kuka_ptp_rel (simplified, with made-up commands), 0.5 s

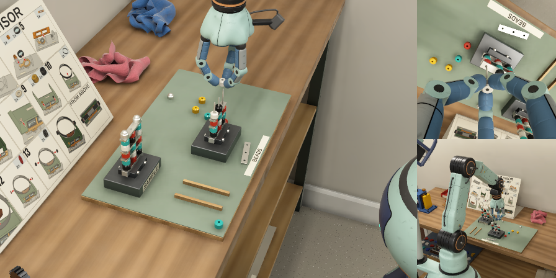R joints 3 13 114 0 47 -91, 414 -20 154, -1 -1 -100, 3 100 -1, 8, tips 0 -9 146, 9 6 146, -15 7 147. Torso joints 289. Base. Camera 112 955 815, 25 -74 -62, -94 -35 4

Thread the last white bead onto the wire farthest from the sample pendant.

PTP_REL {A1 0.28, A2 0.42, A3 0.70, A4 0.04, A5 -1.14, A6 -0.31}
GRIP(0.0)
